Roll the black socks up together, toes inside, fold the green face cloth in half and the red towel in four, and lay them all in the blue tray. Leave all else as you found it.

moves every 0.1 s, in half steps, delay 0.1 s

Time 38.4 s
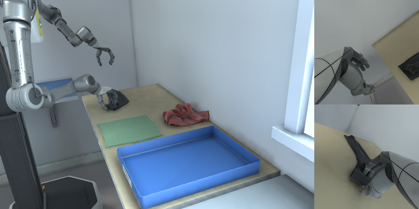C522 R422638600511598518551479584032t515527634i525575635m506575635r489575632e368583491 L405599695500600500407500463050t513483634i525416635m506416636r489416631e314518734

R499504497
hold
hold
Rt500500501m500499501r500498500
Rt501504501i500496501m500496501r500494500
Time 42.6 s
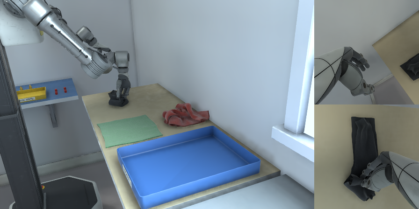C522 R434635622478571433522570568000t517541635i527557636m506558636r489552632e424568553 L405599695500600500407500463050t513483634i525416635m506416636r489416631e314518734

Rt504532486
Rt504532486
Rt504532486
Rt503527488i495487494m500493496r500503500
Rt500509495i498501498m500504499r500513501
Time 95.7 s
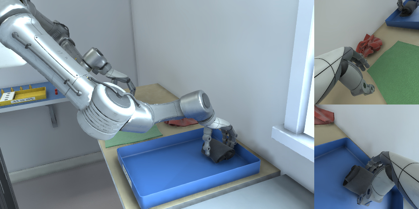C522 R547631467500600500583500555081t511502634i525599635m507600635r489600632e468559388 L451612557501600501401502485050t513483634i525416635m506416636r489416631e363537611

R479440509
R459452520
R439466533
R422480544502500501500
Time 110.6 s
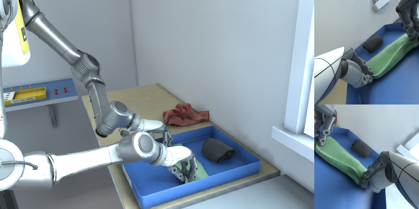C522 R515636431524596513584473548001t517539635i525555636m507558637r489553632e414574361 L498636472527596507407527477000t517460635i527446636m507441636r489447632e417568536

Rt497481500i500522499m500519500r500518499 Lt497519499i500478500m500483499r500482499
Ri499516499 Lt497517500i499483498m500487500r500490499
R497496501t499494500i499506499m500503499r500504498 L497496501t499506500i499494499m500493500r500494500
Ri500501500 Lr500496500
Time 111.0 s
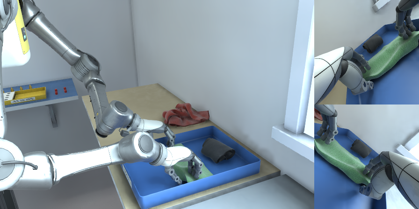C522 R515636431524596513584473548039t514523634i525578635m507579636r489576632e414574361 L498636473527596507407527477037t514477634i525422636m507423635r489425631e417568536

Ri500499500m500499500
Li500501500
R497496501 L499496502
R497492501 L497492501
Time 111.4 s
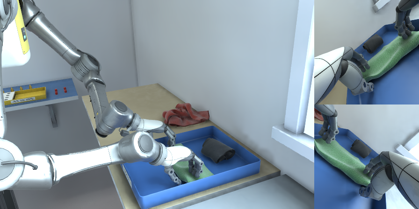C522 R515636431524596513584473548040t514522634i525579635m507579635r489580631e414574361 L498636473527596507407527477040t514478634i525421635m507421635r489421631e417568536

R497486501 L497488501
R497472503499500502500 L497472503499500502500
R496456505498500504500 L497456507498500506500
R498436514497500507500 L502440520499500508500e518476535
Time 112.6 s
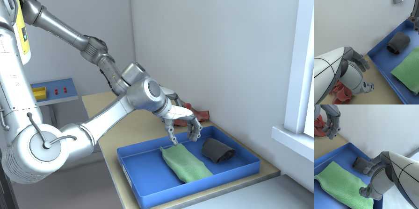C522 R515613453508600504589491544040t514522634i525579635m507579635r489580631e435571366 L507615503509600502403509477040t514477634i525421635m507421635r489421631e422554563

R499494577497510507500 L526502599497500507500e495470550
R497494570497508507500 L527508598498500506500e493474543
R499494560496506505500 L525516592498500504500e493480532
R498496542497504503500 L520526582498498504500
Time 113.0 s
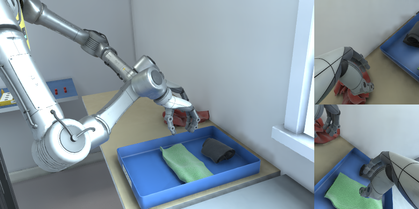C522 R515612468503600502592497539040t514522634i525579635m507579635r489580631e442576382 L513617524503600501403503477040t514477634i525421635m507421635r489421631e420548574

R497498523499504502500 L516534571
R496498509 L511530548
R497498501 L506520528
L501508513
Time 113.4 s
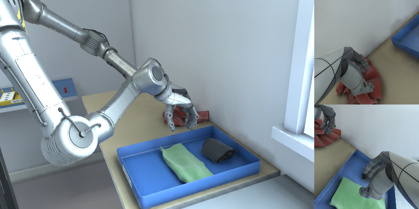C522 R515612473501600501593498537040t514522634i525579635m507579635r489580631e444578389 L517624537501600500403501476040t514477634i525421635m507421635r489421631e418547577

R498498499
hold
L498498499
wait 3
R497498497 L497498497
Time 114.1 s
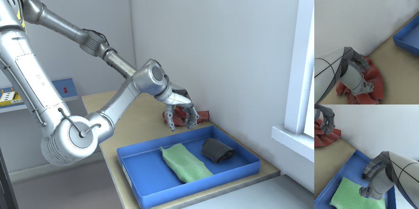C522 R515612473501600501593498537040t514522634i525579635m507579635r489580631e444578389 L517625538502600500403502476040t514477634i525421635m507421635r489421631e418548577

hold
R498498499 L498498499
hold
hold
R502500490i500501500r500498500 L496492490t500499500i500499500r500502500
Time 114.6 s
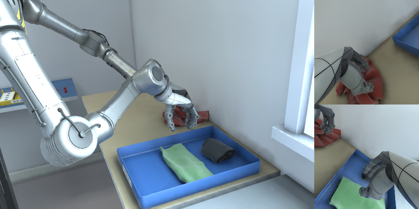C522 R515612473501600501593498537040t514522634i525579635m507579635r489580631e444577389 L517625538502600500403502476040t514477634i525421635m507421635r489421631e418548577

R510500476t500506500i500497500m500498500 L495486474t500494499i500502500m500501500
R517502457t500501500i500499500m500499500r500499500e509484467 L494476452t500499500i500500501
R525504443500498500500t500503500i500498500m500499500 L492470434t500497500i500501500
R529506434t500499500 L492470419t500490498i500505499m500503499e524498469
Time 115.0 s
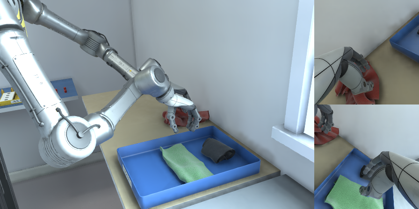C522 R517612468501600501593498537036t514525634i525577635m507577635r489578631e444576385 L516622533502600500403502476036t515474634i525422635m507422635r489422631e419548575

R529508434500496500500 L491478412501500498500t500501500i500501500m500501500e527502459
R527510440499492502500 L488488409502502496500e523512449
R526512446498492504500i500501500 L487496406502502496500e520518441
R525512450498492504500 L487500404502500496500e520518435
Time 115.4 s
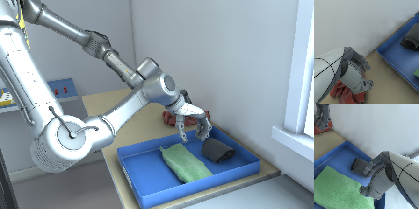C522 R524615454500600500592500540036t514525634i525577635m507577635r489578631e445571374 L515618514504600501403504477034t515473634i525424635m507423635r489423631e424549567

R523514449499490502500 L487502404502500496500e517520431
R522514453499490502500 L489506407502500494500e514520428
R519518458499492502500 L489512411e510518428
R513524469499494502500 L490522425500500496500e508516432
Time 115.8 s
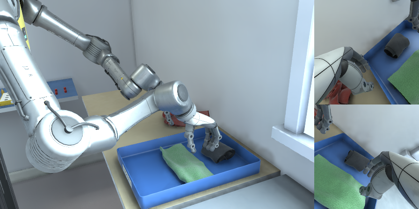C522 R529618443498600499588502547037t514525634i525578635m507577635r489578631e447565367 L514618493507600502403507477036t514475634i525423636m507423635r489423631e427554553

R508528480 L491528438
R501524492498498499500 L491528458
R498518499 L495520476
R497508501 L497510492
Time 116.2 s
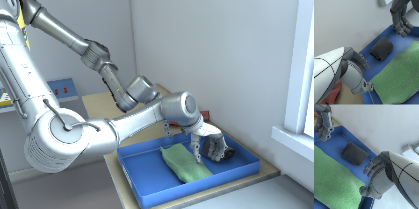C522 R532624438497600498587504549037t514525634i525578635m507577635r489578631e448564366 L512624479508600502403508477036t514475634i525423636m507423635r489423631e428557541

R497502501500500500500 L496502498
hold
hold
hold
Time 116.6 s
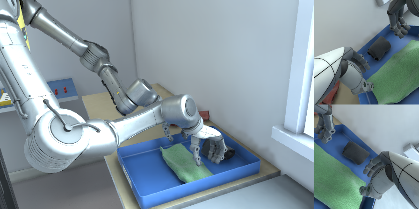C522 R532626438497600498587504550037t514525634i525578635m507577635r489578631e447564366 L512626478508600502403509477036t514475634i525423636m507423635r489423631e428558539

hold
R497496501
L497498503
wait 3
R498504504500502500500 L504504502499498502500
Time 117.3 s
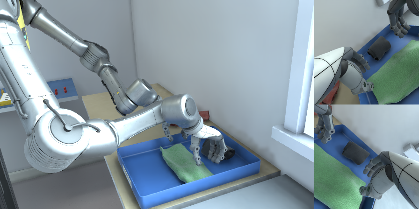C522 R532626438497600498587504550037t514525634i525578635m507577635r489578631e447564366 L512626478508600502403509477036t514475634i525423636m507423635r489423631e427558539

R502512505499502502500 L511512500500496506500
R508524507498504504500 L522524500497494514500
R511532509498506506500 L530534501495492517500e525478450
R511538509496506505500 L530538501495492517500e530468443
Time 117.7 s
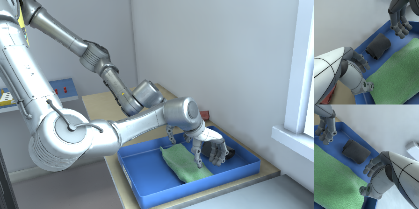C522 R533630439495600498588506547037t514525634i525578635m507577635r489578631e448565369 L515630478501600500404501473036t514475634i525423636m507423635r489423631e429557534

R510536506497504503500 L525534502497492514500e524470441
R502530505 L514526502497494507500e514480450
R499522502 L504518500e506490464
R497512503 L497512501e504496476
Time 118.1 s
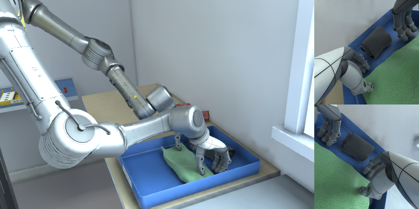C522 R535638440492600496589509545037t514524634i525578635m507577635r489578631e450568375 L520638478492600497405491469037t514476634i525423636m507423635r489423631e434552523

R497508501 L497510503500500500500e501498481
Lt500499501e500500485
R500508500t500500501 L497510501
Rt500500501i500500501
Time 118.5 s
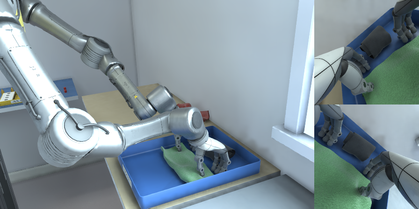C522 R535638440493600496589508545036t514524634i525577635m506577635r489578631e450568376 L520638478491600497405491469037t514477634i524423635m507423635r489423631e435550521

R498506499 Li501499500
Rt500501500 Li501500500
Rt501505500i500498500m500496500r500497500 Lt501496500i500504500m500503500r500504500
Rt501507500i500495500m500495500r500495500 Lt501495500i500505500m500504500r500505500e499502497
R496506498m500495500 Li500505500m500504500r500505500
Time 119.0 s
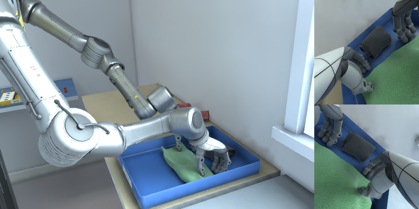C522 R536638440493600496589508545035t514524635i525575635m506575635r489576631e450568376 L521638478491600497405490469035t514476634i525425635m507424635r489425631e435550521

Rt501507499i500495500m500495500r500495500 Lt500499500i500505500m500504500r500505500
Rt500502499i500495500m500495500r500495500 Li500505500m500504500r500505500
R500506500500502500500i500495500m500495500 Li500505500m500504500r500505500
Ri500495500m500495500r500495500 Li500505500m500504500r500505500
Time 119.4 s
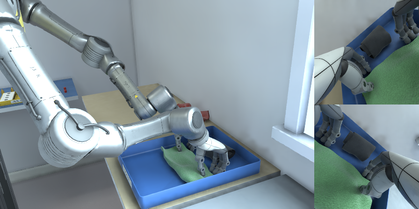C522 R535638440492600496589509545026t515527634i525569636m506568635r489570631e450568376 L520638478491600497406490469029t514476634i525432636m507430635r489431631e436549521

Rt500501500i500494500m500495500r500495500 Li500505500m500504500r500505500
Ri500494500m500495500r500495500 Lt500499500i500506500m500505500r500505500
Ri500494500m500495500r500495500 Li500506500m500505500r500505500
Ri500494500m500494500r500495500 Li500506500m500505500r500505500
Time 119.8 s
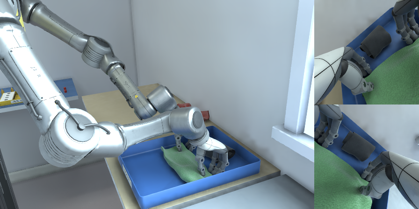C522 R536639440492600496589509544020t514526634i525562636m506563636r489564631e450568376 L521638478491600497406490469023t514476634i525439636m507435635r489438631e436549521

Ri500494500m500494500r500495500 Li500506500m500505500r500505500
Ri500493499m500494499r500495500 Li500506499m500505500r500506500
Ri500493499m500494500r500495500 Li500506498m500505500r500506500
Rt501504500i500496499m500496500r500495500 Lm500505500r500505500
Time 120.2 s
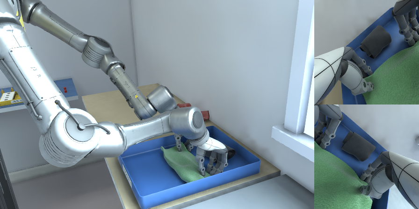C522 R536639440492600496589509544013t515526634i525555636m507556636r489558631e450568376 L521638478491600497406490469016t514476634i525446635m507442635r489444632e436549521

Rt502516497i498494497m500497498r500494500 Lm500505500
Rt503527493i497489495m499494496r500496500 Lm500505500
Rt504533489i496486493m499492495 Lt501490499i499501500m500501499
Rt503529490 Lt502478496i497507498m500503498
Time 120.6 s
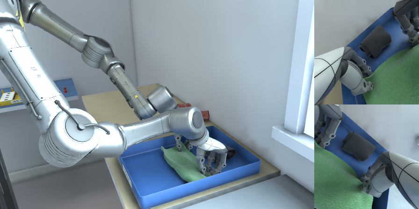C522 R535639440492600496589509544001t516533634i524547633m506552634r489552631e450568376 L521638478491600497406490469011t514476634i525449634m507448635r489448632e436549521

Rt503528490 Lt503468491i496513495m499506496
Rt503528490m500491497 Lt503469490i496513494m499507496
Rt503528489m500491496 L498508504t503472491i496512494m499509497e500498496
Rt503528490 Lt503473490m500509496e502496496
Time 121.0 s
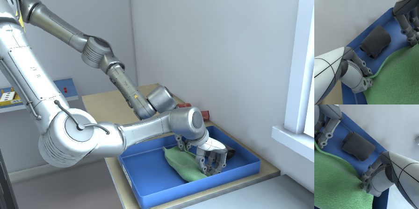C522 R535638440492600496589509544000t516535634i524549634m507552635r489551631e450568376 L520638478491600497406490469001t516467633i525453633m506448634r489448632e436549521

Rt503528489m498490495 Lt503473491m500510496
R497504501t503528489 Lt503472490
Rt503529489 Lt503472490
Rt503529489 Lt503472490
Rt503529489 Lt503472490
Rt503529489 Lt503472490
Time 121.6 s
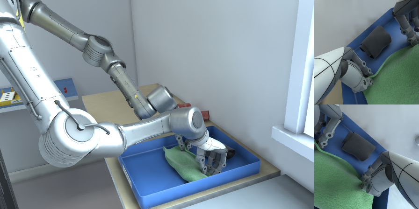C522 R536638440492600496589509544000t516535634i524549634m509552635r489551631e450568376 L521638478491600497405491469000t516466634i526452633m509448636r489448632e437548522

Rt503529489 Lt503472490
Rt503528489 Lt503472490
Rt503528489 Lt503472490
Rt503528489 Lt503471490
Rt503529489 Lt503471490
Rt503529489 Lt503471490
Rt503528489 Lt503471489
R497502501t503528489 L495506502t503471489
R496498500t503528489 L495502502t503471489
R492484499t503528489 L492490499t503472489
R484462498501500498500t503528489 L485468494t503472489i495511494
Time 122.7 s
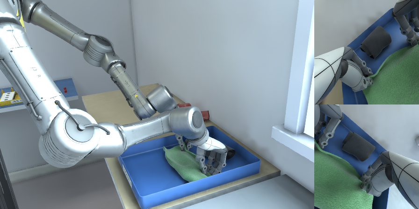C522 R535638440492600496589509544000t516535634i524549634m509552635r489551631e450568376 L520638478491600497405491469000t516465634i526452634m509448636r489448632e437548522

R476448495503500493500t503528489 L475452492501500492500t503472489
R467444491505500487500t503528489 L468444489504500484500t503472489i495512494
R468452489508500486500t503528489 L465452490504500484500t503473489e506490533
R473464491507500488500t503528489 L471464490505500487500t503473489
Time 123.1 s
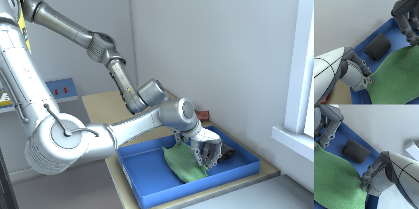C522 R531628438499600499590502545000t516535634i524549634m509552635r489551631e445567369 L516628476498600499405498468000t516464634i525451634m509448636r489448632e438546532

R484480496503500493500t503528489 L483480495503500493500t503473490
R494492500t503528489 L494492500t503473490
Rt503528489m497490495 L497498501500500500500t503473490
Rt503528489 Lt503473489
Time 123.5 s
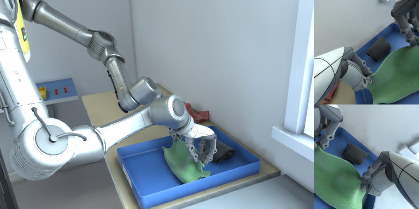C522 R528624438503600501589497544000t516535634i524549634m509552636r489551631e440568365 L514624475503600501405503468000t516463634i525451634m509447636r489448632e438545535

R496498500t503528489 Lt503473489
Rt503528489 Lt503473489
Rt503528489 Lt503473489
R496500500t503528489 Lt503473489
